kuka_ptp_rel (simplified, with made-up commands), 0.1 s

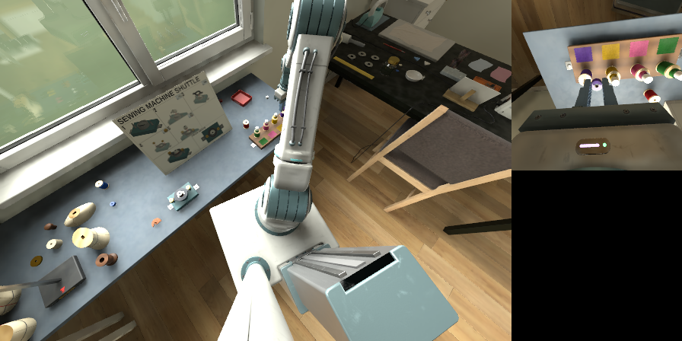R joints 33 42 2 98 -2 40 -47, 519 -280 113, 1 0 -100, -30 96 0, 19. Torso joints 534. Base. Camera -21 124 763, 39 -18 -91, -42 -91 0

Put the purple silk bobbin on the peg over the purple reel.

PTP_REL {A1 0.17, A2 0.91, A3 0.00, A4 -1.55, A5 -0.01, A6 0.64, A7 -0.20}
GRIP(9.0)
